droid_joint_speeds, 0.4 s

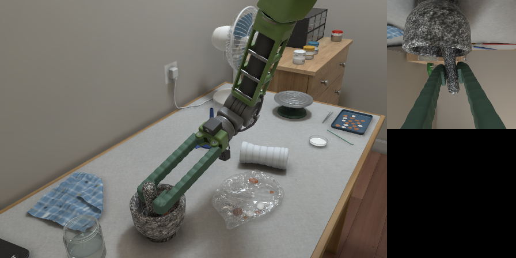R joints -9 81 78 72 77 12, 546 376 135, -35 88 -33, -90 -41 -15, 25. Torso joints 113. Camera 11 508 592, 81 -35 -48, -41 -91 -3

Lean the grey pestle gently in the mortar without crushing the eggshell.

[-0.02, -0.04, 0.07, 0.02, -0.08, -0.07, 1.00, 0.000]
